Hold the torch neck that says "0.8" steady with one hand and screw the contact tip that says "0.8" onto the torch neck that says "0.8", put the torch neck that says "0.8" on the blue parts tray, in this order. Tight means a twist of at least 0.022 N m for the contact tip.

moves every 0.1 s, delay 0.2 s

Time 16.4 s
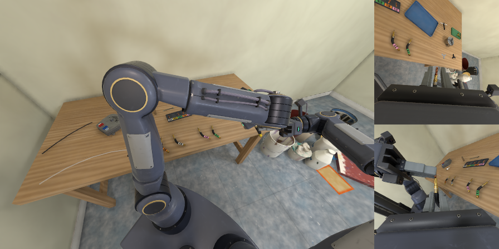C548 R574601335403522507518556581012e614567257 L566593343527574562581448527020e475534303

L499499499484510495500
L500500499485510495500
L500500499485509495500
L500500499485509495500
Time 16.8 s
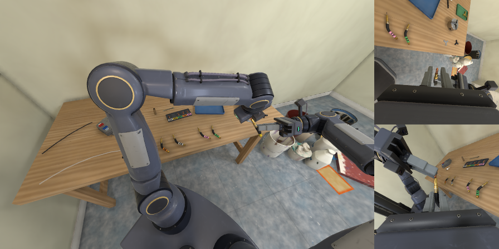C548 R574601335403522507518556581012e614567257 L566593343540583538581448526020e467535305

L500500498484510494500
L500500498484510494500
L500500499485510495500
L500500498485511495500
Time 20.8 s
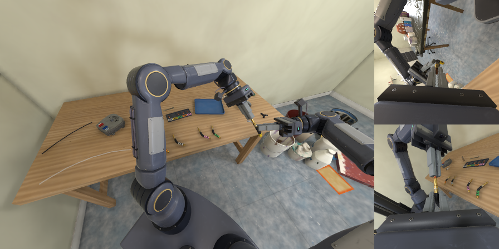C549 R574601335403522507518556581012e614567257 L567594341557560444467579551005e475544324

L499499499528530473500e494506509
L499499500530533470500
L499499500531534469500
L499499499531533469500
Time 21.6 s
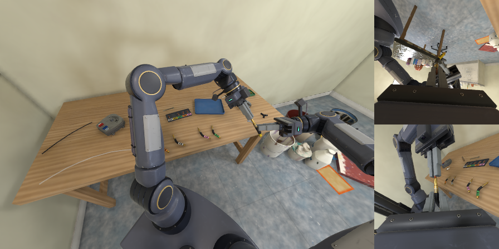C549 R574601335403522507518556581012e614567257 L567594341557561444566506575005e470547328

L499499499531533469500
L499499499531533470500
L499499499532533469500e493510511
L499499500531533469500
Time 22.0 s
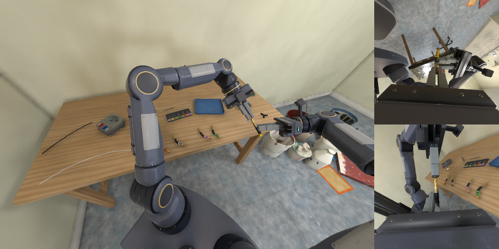C549 R574601335403522507518556581012e614567257 L567594341557561444582452531005e468550331

L499499500531533470500
L499499499532533470500
L499499499531533470500
L499499499531533469500
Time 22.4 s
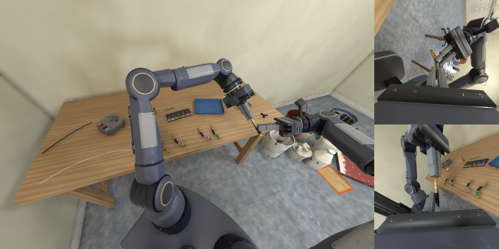C549 R574601335403522507518556581012e614567257 L567594341557561445543421457005e465554335

L499499500531533470500
L499499499531533470500
L500499499532534469500e495518515
L499499499531533469500
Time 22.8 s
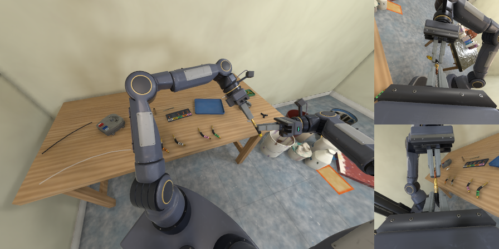C549 R574601335403522507518556581012e614567257 L567594341557561445478447418005e463558339

L499499499531533470500
L499499499532533470500
L500499499531533470500
L499499499531534469500
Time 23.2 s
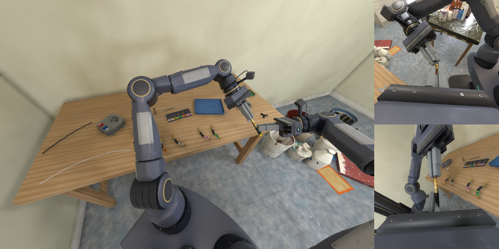C549 R574602335403522507518556581012e614567257 L567594341557561445427507432005e461566345

L499499500531533469500
L499499499532533469500
L500499499532534469500
L500499499531533469500
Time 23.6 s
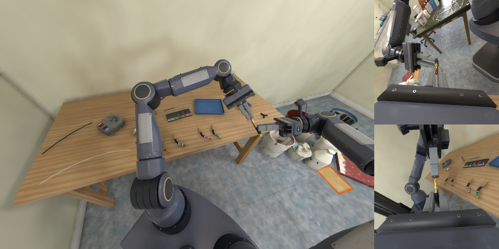C549 R574602335403522507518556581012e614567257 L567594341557561445423563490005e460574350

L500499499531533469500
L499499499531533469500e507526511
L499498499524526476500
L499499499512513488500
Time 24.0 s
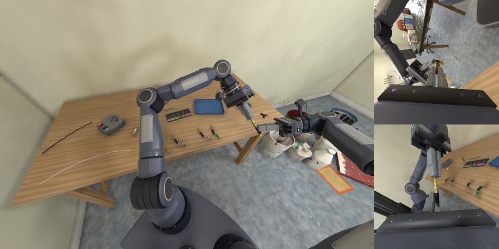C549 R574602335403522507518556581012e614567257 L567594341557561445461579546005e461583355

hold
hold
hold
L500499499500500500510
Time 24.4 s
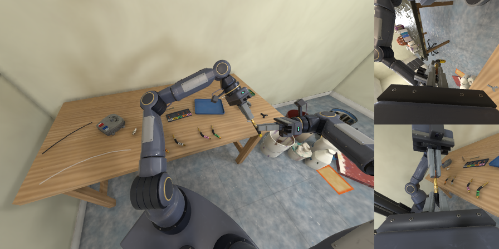C549 R574602334403522507518556581012e614567257 L567594341557560444492572569005e463588357

L500499499500500500508
hold
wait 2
L499499499
L499499499493492507500
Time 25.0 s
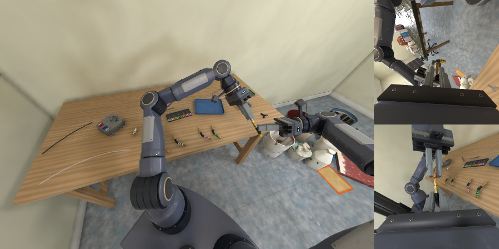C549 R574602335403522507518556581012e614567257 L567594341557560444492572569013e463588357

L499499499480479519500
L499499499472470527500
L500500499469467530500
L500499499468466531500
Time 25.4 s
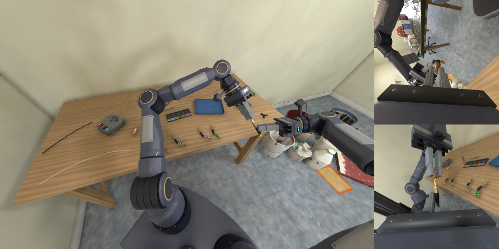C549 R574602335403522507518556581012e614567257 L567594341557560444466579551013e462585356

L499499499469467530500
L499499499469467531500
L499500499468467531500
L500499499469467530500e502484490
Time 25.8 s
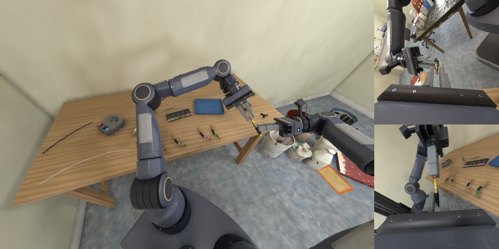C549 R574602335403522507518556581012e614567257 L567594341558560445422561485013e460575351

L500499499469467530500
L499499499469466531500
L499499499469466531500
L499500499469467530500
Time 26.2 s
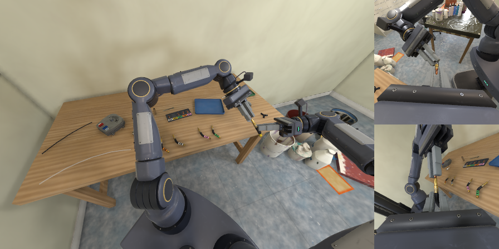C549 R574601335403522507518556581012e614567257 L567594341558560445425512435013e460567346

L500500499468467530500
L500499499468466531500
L499499499469468530500
L499499499469467530500
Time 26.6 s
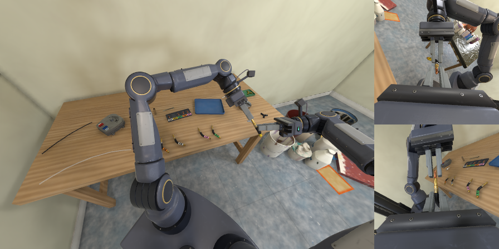C549 R574601335403522507518556581012e614567257 L567594341558560445482444419013e462559340

L499499499469467530500
L500499499468466531500
L500500499469467530500
L499500499468466531500e506494495
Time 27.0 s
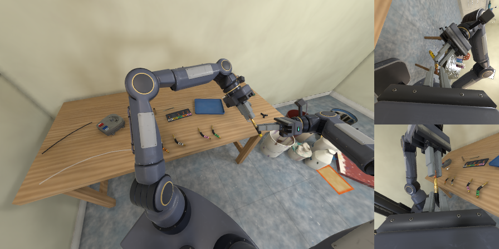C549 R574601335403522507518556581012e614567257 L567594341557561445546421460013e465554336

L499500499469467531500
L499499499469467531500
L500499499469467530500
L499499499468466531500
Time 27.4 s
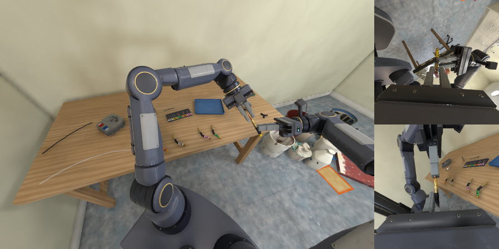C549 R574602335403522507518556581012e614567257 L567594341557561445581448526013e467550332

L499499499468466530500
L499499499468466531500
L500500499469466531500
L500500499469466531500
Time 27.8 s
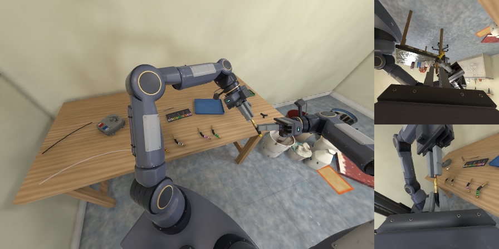C549 R574602335403522507518556581012e614567257 L567594341557560444565509576013e470547329

L499499498469467530500
L499499499468466531500
L500499499469466531500
L500499499476475523500
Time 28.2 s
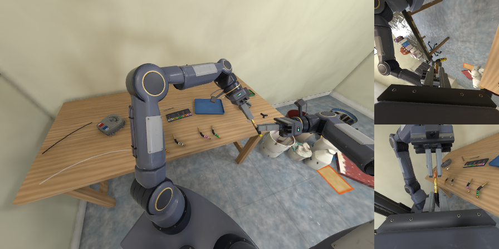C549 R574602335403522507518556581012e614567257 L567594341557560444506565576013e473545326

L499499499488488511500
hold
hold
L499500499501500500487
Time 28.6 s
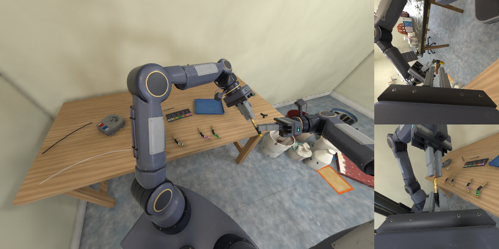C549 R574602335403522507518556581012e614567257 L567594341557560444467579551013e475544324

hold
hold
hold
hold
hold
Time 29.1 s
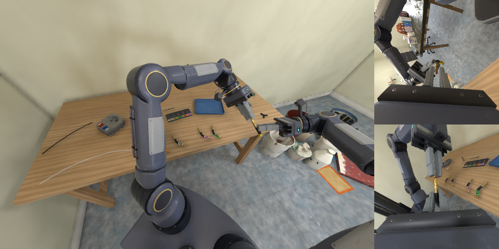C549 R574602335403522507518556581012e614567257 L567594341557561445466579552013e475544324

L500499499502502497500
L500499499513514487500e496505506
L499499499525526476500
L499499500530532471500
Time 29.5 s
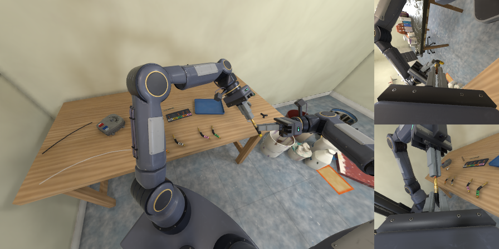C549 R574602335403522507518556581012e614567257 L567594341557560445468579553005e474544324

L499499499531534469500
L499500499531534469500
L499500499532534469500
L499500499532534469500
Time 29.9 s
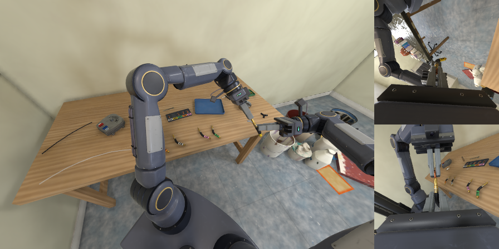C549 R574601335403522507518556581012e614567257 L567594341557561444526551582005e472546327

L499499499532534469500
L499499500532533469500
L499499499532533469500
L499500499531533470500
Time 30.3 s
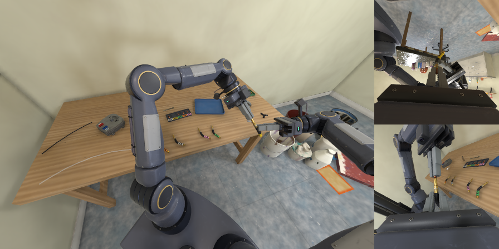C549 R574601335403522507518556581012e614567257 L567594341557561444575490565005e470548329

L500499499531533470500e495510512
L500499500531533470500
L499499499532534469500
L499499499532534469500
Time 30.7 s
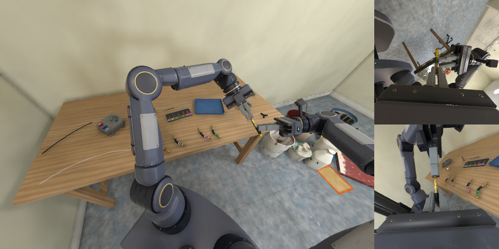C549 R574601335403522507518556581012e614567257 L567594341557561445576435507005e467551333

L499500499532533470500
L500500499532533469500
L499499499531533470500
L499499499532534470500e495516514
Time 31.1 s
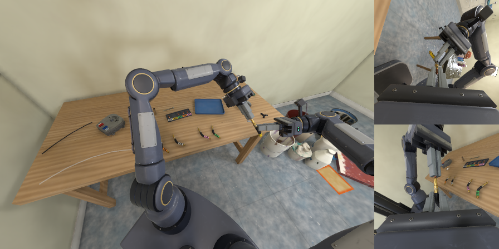C549 R574601335403522507518556581012e614567257 L567594341557561445528423443005e464555337

L499499499531533470500
L500500500532534469500
L500500499532533469500
L500499499531532470500
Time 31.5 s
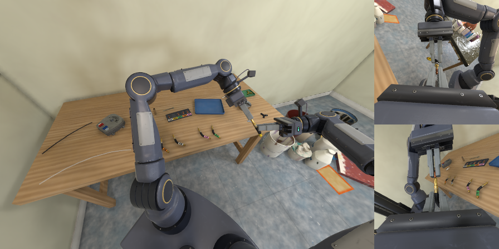C549 R574602335403522507518556581012e614567257 L567594341557561445462460417005e462561342

L499499499531533470500
L499499499531533469500
L500500499531533470500
L500499499532533469500
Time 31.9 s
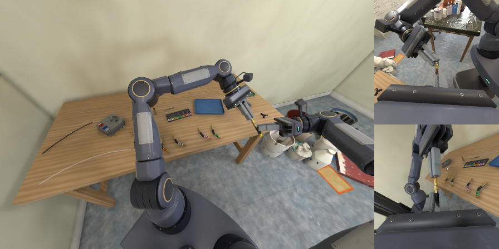C549 R574601335403522507519556581012e614567257 L567594341557560445421524444005e460568347

L500499499531533469500
L499499499531533470500
L500499499532533469500
L500500499531533469500e506526511
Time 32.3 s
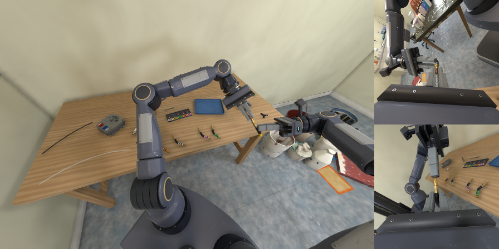C549 R574601335403522507518556581012e614567257 L567594341557560444431572506005e460577352

L500500499528531472500
L500499499518519482500
L500499499507507493500
L499499499
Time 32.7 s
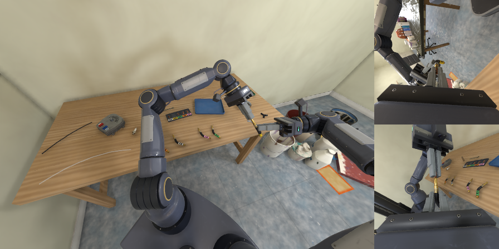C549 R574601335403522507519556581012e614567257 L567594341557560444483575564005e463586356

hold
L500499499500499500510
L500499499500499500508
hold
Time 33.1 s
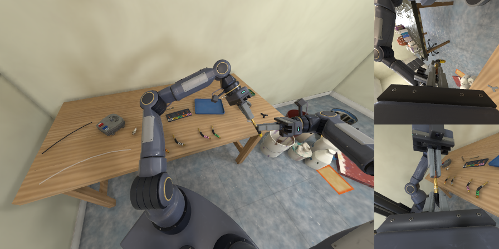C549 R574601335403522507519556581012e614567256 L567594341557560444492572569005e463588357

hold
hold
hold
L499499498498498502500
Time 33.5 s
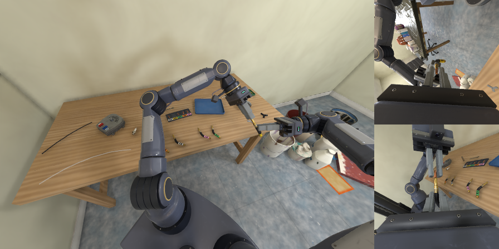C549 R574601335403522507518556581012e614567256 L567594341557560444492572569013e463587357

L499499498487487513500
L499500499475474524500
L500500499470468530500
L499499499469466531500
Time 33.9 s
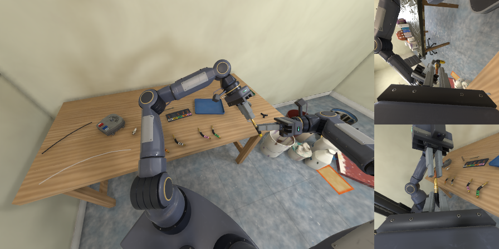C549 R574601334403522507518556581012e614567256 L567594341557560444474578557013e462586356

L500499499469467530500
L499500500468466530500
L499499500468466531500e500482491
L499499499469466531500
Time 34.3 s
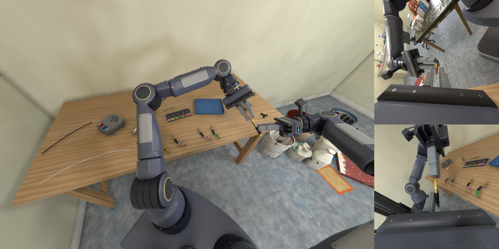C549 R574601335403522507518556581012e614567257 L567594341557560444425566495013e460576352

L500499498469467530500
L500499498469467531500
L500499499468467531500
L499499499469467530500
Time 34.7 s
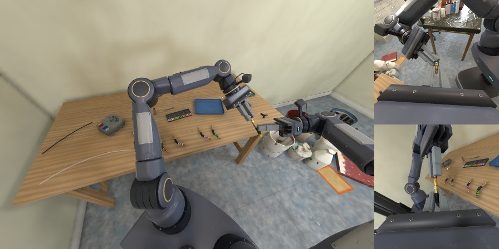C549 R574602335403522507518556581012e614567257 L567594341558560445425512435013e460568347

L499500500468466531500
L499499499468466531500
L500499499468466531500
L499500499469467530500
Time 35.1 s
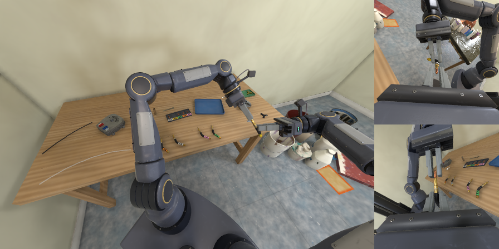C549 R574602335403522507518556581012e614567257 L567594341558560445473450418013e462560341

L499500499469467530500
L499499499468467531500e507493493
L500499499468467531500
L500499499469467530500
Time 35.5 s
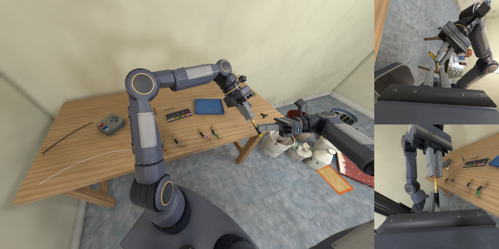C549 R574602335403522507518556581012e614567257 L567594341557561445539421453013e464554336

L499499498469466531500
L499500498469467531500
L499500499469467530500
L500500500468466531500
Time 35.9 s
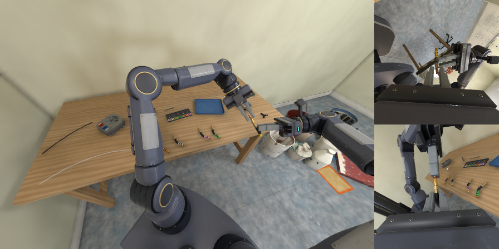C549 R574601335403522507518556581012e614567257 L567594341557561445580442518013e467550332

L499499499468466531500
L499499499469467530500
L499499499470467530500
L500499499469466531500
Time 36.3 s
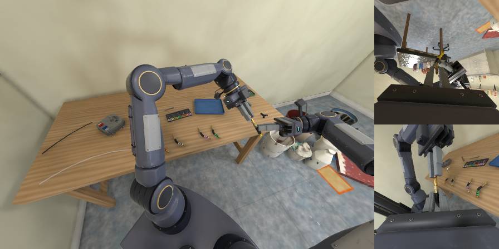C549 R574602335403522507518556581012e614567257 L567594341557560444569501572013e470548329

L500499499469467530500e505498497
L500500499468466530500
L499500499469467530500
L499499499471469529500
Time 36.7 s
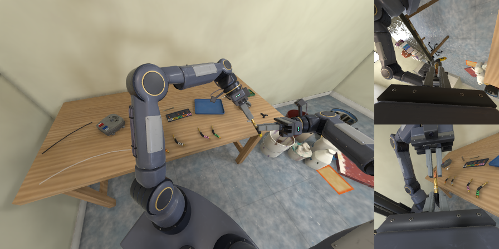C549 R574601335403522507518556581012e614567257 L567594341557560444522554581013e472545326

L499499499482480518500
hold
L499499499499499501500
hold
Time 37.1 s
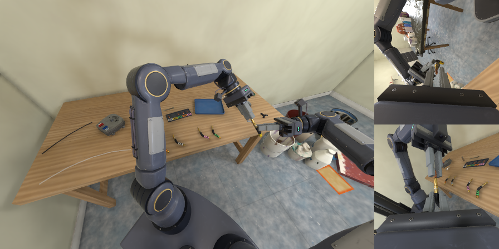C549 R574601335403522507518556581012e614567257 L567594341557560445467579551013e474544324

hold
L500500499501500500487
hold
L499499499
hold
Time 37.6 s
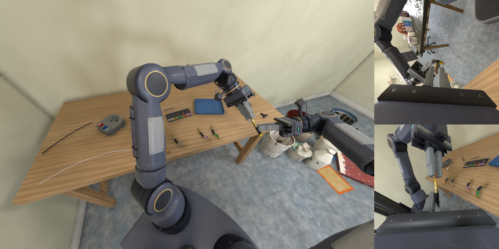C549 R574601335403522507518556581012e614567257 L567594341557560444466579551013e474544324

hold
hold
L499499499502503497500
L499499500513514487500
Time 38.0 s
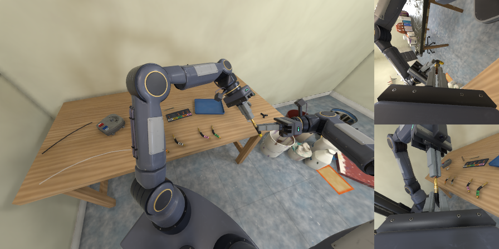C549 R574601335403522507518556581012e614567257 L567594341557561445466579552005e474544324

L499500500525527476500
L499500500530532471500
L499500500532534469500
L499499499532534469500
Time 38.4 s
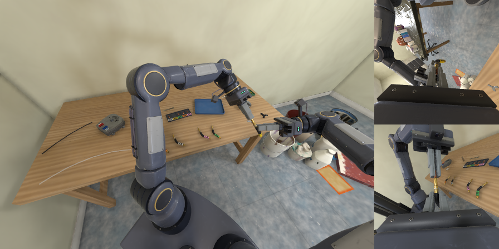C549 R574601335403522507518556581012e614567257 L567594341557560444501567574005e473545325

L499499499532534469500
L499499499532533469500
L499500500532533470500e494508510
L499500500532533470500
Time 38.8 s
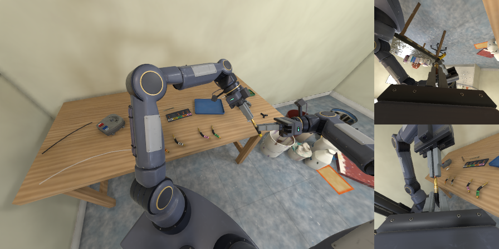C549 R574601335403522507518556581012e614567257 L567594341557560444561514578005e471546328

L500499500531533470500
L499499499532534469500
L499499499531533470500
L499500499532533469500
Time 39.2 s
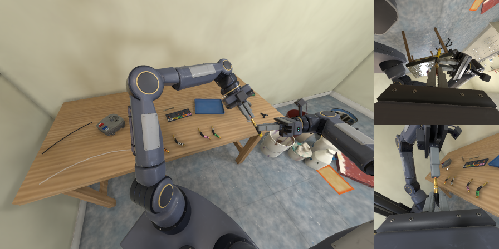C549 R574601335403522507519556581012e614567257 L567594341557561444582452532005e468549331

L500499500532533469500
L500499500531533470500
L499499500532534469500e494513513
L499500499532533469500
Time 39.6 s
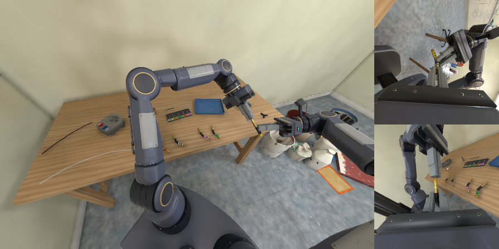C549 R574601335403522507519556581012e614567257 L567594341557561445550421465005e466552334

L499500499532533469500
L499499499531533470500
L500499500532533470500
L500499500532533469500
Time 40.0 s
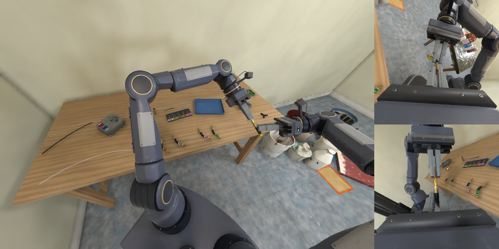C549 R574602335403522507519556581012e614567257 L567594341557560445486441421005e463557339

L499499499532533469500
L499500499532533470500e497520514
L500500499531533470500
L500499500531533469500
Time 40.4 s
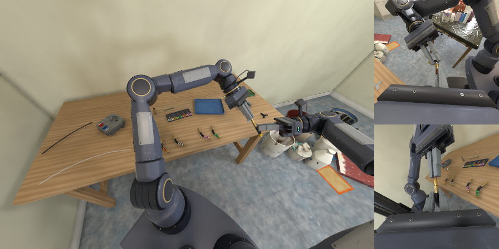C549 R574601335403522507518556581012e614567257 L567594341557560445431499427005e461564344

L500499500531533469500
L499499499532533469500
L500500499532533469500
L500500499532533469500
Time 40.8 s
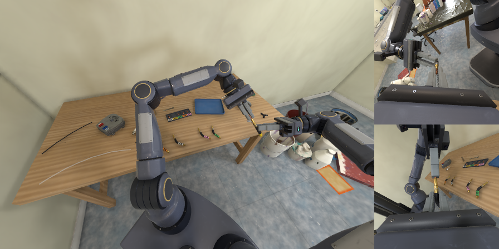C549 R574601335403522507519556581012e614567257 L567594341557560444420557481005e461572350

L500499499532533469500
L499499499532533469500
L499499499529531471500
L500500499518519482500
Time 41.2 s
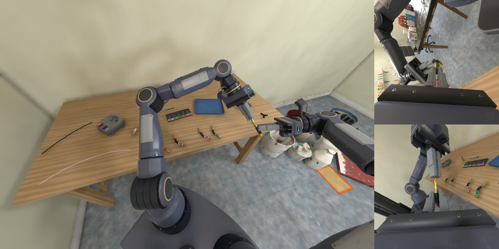C549 R574601335403522507519556581012e614567257 L567594341557561445461579547005e461581354

L500499499
L500499499501501499500
hold
L499499499500500500510
